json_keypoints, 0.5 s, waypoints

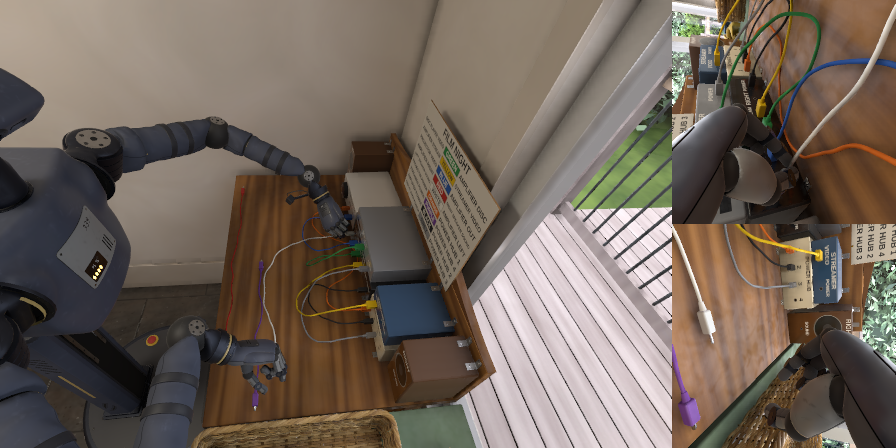R 457 -206 96, 31 -55 -77, 89 46 3, 16, tips 15 25 124, 15 69 125, 6 44 74, -10 40 66, -21 39 59. L 680 263 39, 64 -1 -77, 2 100 0, 0, tips 16 -39 123, 16 -55 124, 6 -43 72, -10 -40 63, -21 -39 57. Base. Camera 501 -439 870, 14 66 -74, 99 -12 9
{"right": {"points": [419.3, -140.3, 188.9, 440.5, -214.8, 95.5, 472.5, -198.1, 96.4], "thumb": [15.3, 25.1, 124.0], "index": [15.4, 68.6, 125.4], "middle": [6.3, 43.7, 73.9], "ring": [-9.7, 40.2, 65.9], "little": [-20.9, 38.8, 59.4]}, "left": {"points": [603.0, 264.5, 131.0, 679.8, 273.3, 38.7, 679.5, 253.3, 38.7], "thumb": [15.7, -39.0, 123.3], "index": [16.5, -54.6, 124.0], "middle": [6.3, -43.4, 72.1], "ring": [-9.8, -40.4, 63.4], "little": [-21.4, -39.3, 57.2]}, "base": [0.0, 0.0, 0.000]}

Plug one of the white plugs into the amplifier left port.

{"right": {"points": [419.6, -140.3, 188.8, 440.8, -214.7, 95.3, 472.8, -198.1, 96.2], "thumb": [15.4, 24.7, 124.8], "index": [15.3, 68.2, 125.4], "middle": [6.2, 43.8, 74.2], "ring": [-9.7, 40.2, 66.1], "little": [-20.7, 38.9, 59.4]}, "left": {"points": [612.7, 265.6, 131.9, 689.6, 274.6, 39.6, 689.3, 254.2, 39.6], "thumb": [17.1, -52.2, 118.3], "index": [18.7, -42.3, 119.2], "middle": [6.4, -43.6, 66.3], "ring": [-9.7, -41.4, 57.7], "little": [-21.0, -40.2, 53.0]}}
